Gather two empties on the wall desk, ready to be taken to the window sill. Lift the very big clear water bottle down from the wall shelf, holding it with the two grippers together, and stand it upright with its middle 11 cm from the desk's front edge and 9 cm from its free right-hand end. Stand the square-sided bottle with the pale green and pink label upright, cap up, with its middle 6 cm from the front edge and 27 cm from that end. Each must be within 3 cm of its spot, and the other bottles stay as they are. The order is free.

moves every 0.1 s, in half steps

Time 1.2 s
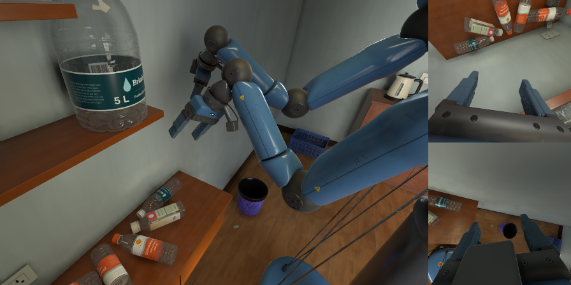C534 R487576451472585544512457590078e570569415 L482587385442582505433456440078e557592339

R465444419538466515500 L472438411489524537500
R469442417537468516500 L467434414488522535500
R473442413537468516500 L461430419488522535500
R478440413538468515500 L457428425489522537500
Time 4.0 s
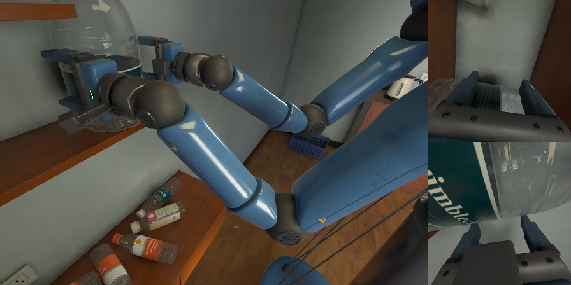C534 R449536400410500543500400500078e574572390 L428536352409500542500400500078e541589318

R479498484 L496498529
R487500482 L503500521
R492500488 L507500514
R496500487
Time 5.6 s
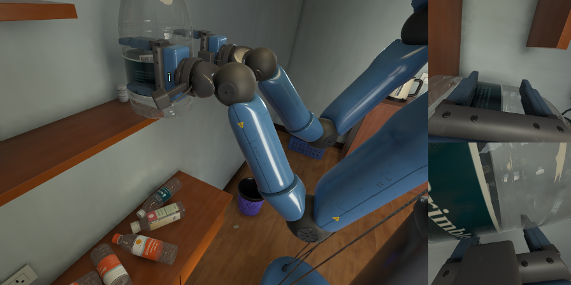C534 R478532409410500543500400500078e588584394 L459532368409500541500400500078e556595323

R565500573500500500500 L568500589
R566500572500502500500 L570500588500506500500
R567504570500502500500 L571504586
R566518568500502500500 L568518585500506500500
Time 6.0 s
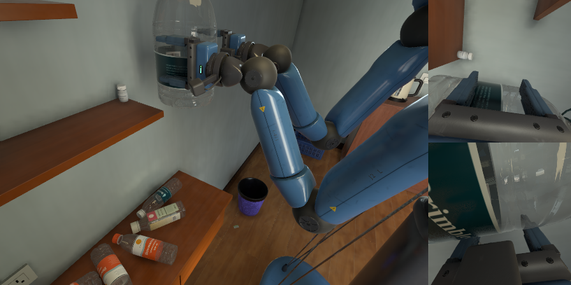C534 R492533426411500545500400500078e598590402 L472533386410500543500400500078e562596329

R560536564500502500500 L563536583500508500500
R548560552500502500500 L551560568
R535582534 L536582551500506500500
R520596515501502502500 L522596532500506500500
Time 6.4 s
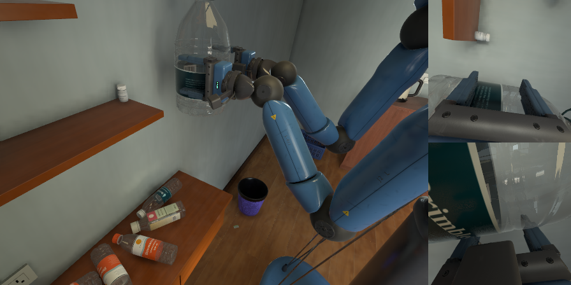C534 R502547438412500547500400500078e614597406 L481547398411500545500400500078e572598326

R510602502 L511602519500506500500
R504602494502502499500 L508604512500506500500
R502604495 L505604511500506500500
R502606495500500500500 L506606513500506500500
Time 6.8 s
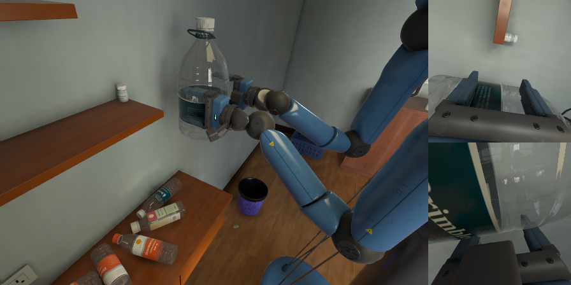C534 R503570439413500549500400500078e628599405 L481570399412500547500400500078e580600316

R503606496500500500500 L507604514500506500500
R503604496500500500500 L506604513
R502602495 L507604510500504500500
R501600493 L507600510
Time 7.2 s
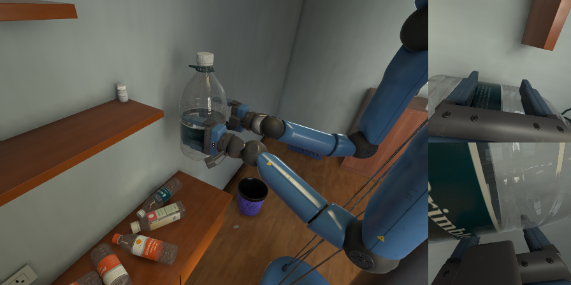C534 R505593440414500550500400500078e634600405 L482593401413500549500400500078e584600311

R499592494 L507594510
R499580494 L507580510
R499566494 L507566510
R499550494 L507550510
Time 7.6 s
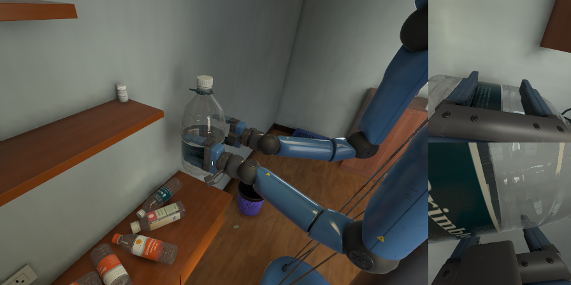C534 R505609441414500551500400500078e635600405 L482609401413500549500400500078e584600311

R498534492 L506534508
R498516492 L505516506
R496504491 L505504506
hold
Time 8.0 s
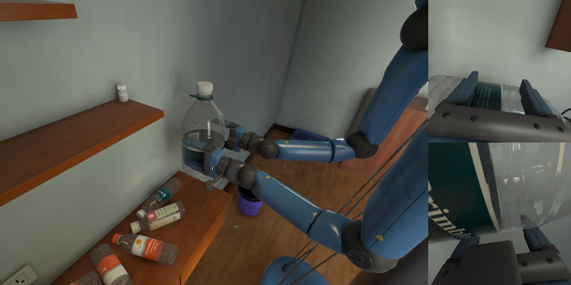C534 R505613441414500551500400500078e635600405 L482613401413500549500400500078e584600312

hold
hold
R498502492e500506500 L504504509e500506500
R498514492e500516500 L504514509e500516500
R496526491e498528501 L505526506e500528500
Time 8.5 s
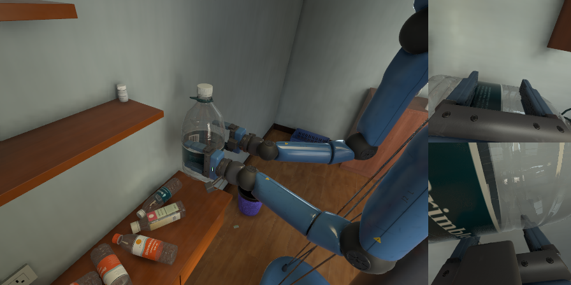C534 R505616441414500551500400500078e635601405 L482615401413500549500400500078e584602312

R496534491e497536499 L505534506e500536500
R496544491e497540499 L504544507e498540501
R496546491e497540499 L504548507e499540503
R496540491e497540499 L504542507e498540501
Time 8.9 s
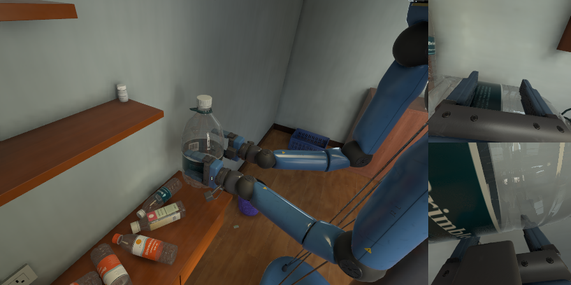C534 R505624441414500551500400500078e634610405 L482624401413500549500400500078e584610312

R496540493e498540501 L505540506e500540500
R498536492e500540500 L505536506e500540500
R498536492e500540500 L505536506e500540500
R496538491e498540501 L504538507e500540500
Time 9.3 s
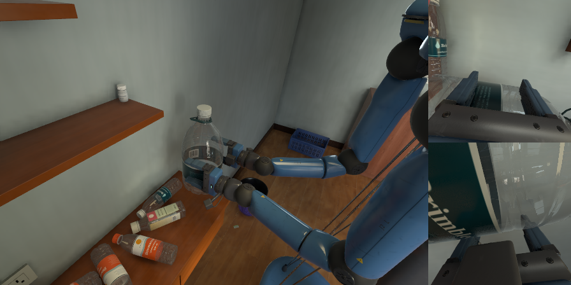C534 R505635441414500551500400500078e634619405 L483635401413500549500400500078e584619312

R496536491e498540501 L504536507e500540500
R496536491e500540500 L504536507e500540500
R496538491e500540500 L505538506e500540500
R496538493e498540501 L505538506e500540500
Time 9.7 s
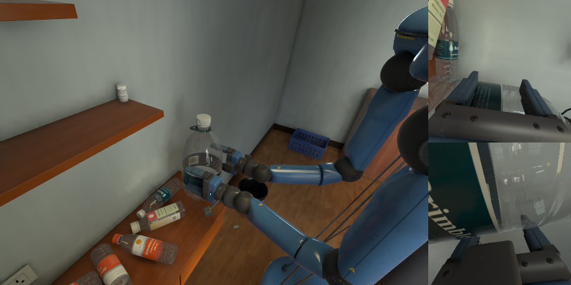C534 R505644441414500551500400500078e634628405 L482644401413500549500400500078e584628312

R498536492e500540500 L505536506e500540500
R498536492e500540500 L504536507e500540500
R496536491e498540501 L504536507e500540500
R496538491e497540499 L504538507e500540500
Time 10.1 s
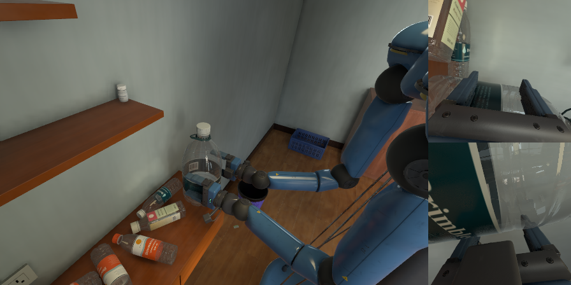C534 R505652441414500551500400500078e634637405 L482652401413500549500400500078e584637312

R496536491e498540501 L505538506e500540500
R496530493e500540500 L505532506e500540500
R496520493e502538499 L505520506e502538499
R498510492e500522500 L504508507e500522500
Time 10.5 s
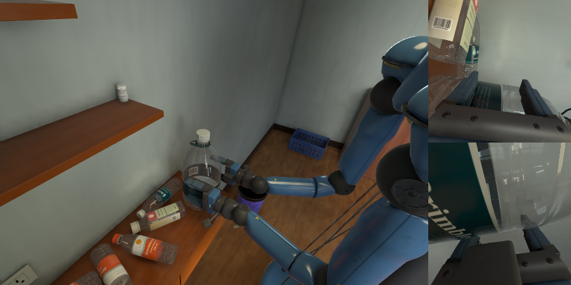C534 R505658441414500551501400500077e634645405 L482658401413500549500400500078e584645312

R497504490
hold
hold
R497504495 L503502505
R504502503 L497502495
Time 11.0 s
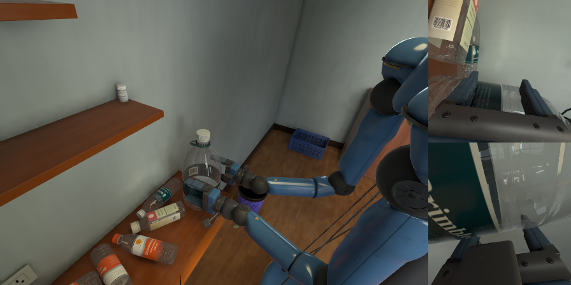C534 R505658441414500550501400500077e635646405 L482658401413500549500400500078e584646312

R511502514 L492500484
R525496528 L489490472
R538490528 L489480468
R556486515 L493484468496496495500
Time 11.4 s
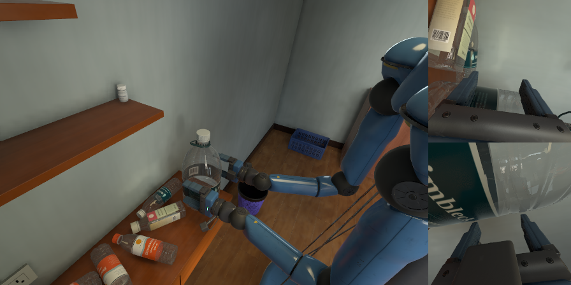C534 R510658445413500550500400500078e639646405 L480657396413500550500400500078e586646310

R568482502 L497492470490492489500
R569480495 L496498473488490484500
R564482489 L491504473484492481500
R559484484 L488506475483494479500
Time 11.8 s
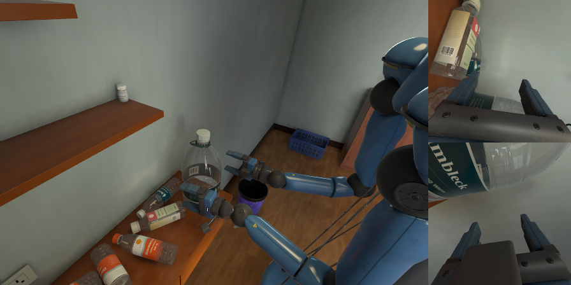C534 R525654444413500550500400500078e654645402 L479656390411514544489401509078e588646308

R557484484 L484510477479496475500
R559484484 L480512483473500467500
R556484486 L477514489470506461500
R542488491 L477516498472512460500
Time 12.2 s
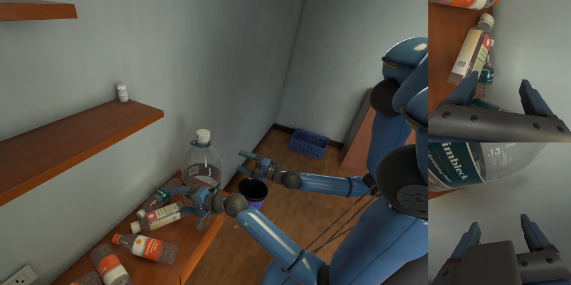C534 R538651441413500550500400500078e667641401 L475658386418542538466410527078e583646312

R526494494 L477516502473516462500
R510496497 L478516504473518462500
L479516503472520460500
L479514503474520459500
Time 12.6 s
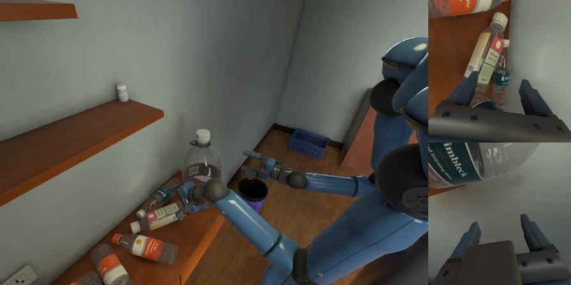C534 R541650440413500550500400500078e671640401 L470662387440571536448430550078e568644323

L481512503476520460500
L482510504476520460500
L485510505476520460500
L488512508478520460500
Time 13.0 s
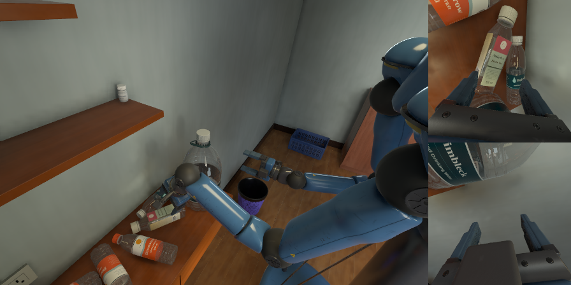C534 R541650440413500550500400500078e671640401 L466664388469591529441458569078e549636332

L490512507478520460500
L495512507480520463500
L499514507483518466500
L504514505486516471500
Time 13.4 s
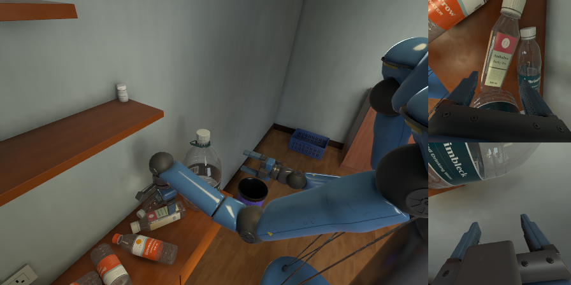C534 R541650440413500550500400500078e671640401 L464667390501599517444487582078e532624341

R502500499 L505510502489512478500
L506510499492510484500
L504506500493506490500
L502502499
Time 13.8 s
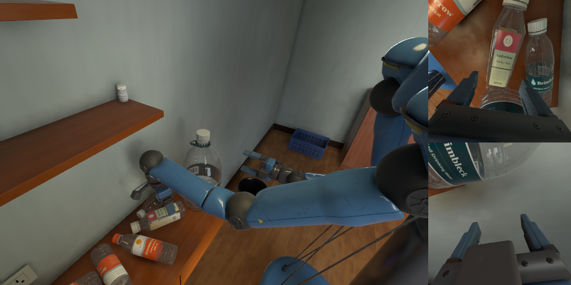C534 R541650440413500550500400500078e671640401 L465669390514599510449499586078e526617345

hold
hold
hold
L505520502
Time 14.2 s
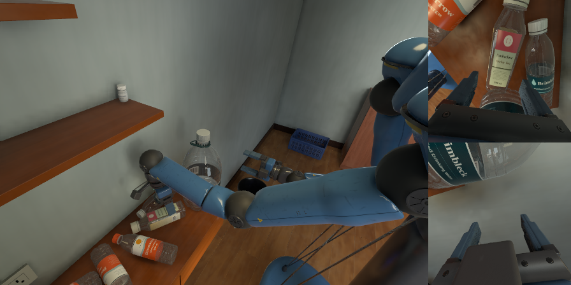C534 R541650440413500550500400500078e671640401 L465669390515599509450500586078e526617345

L509540505
L510552506
L507554505
L507552505
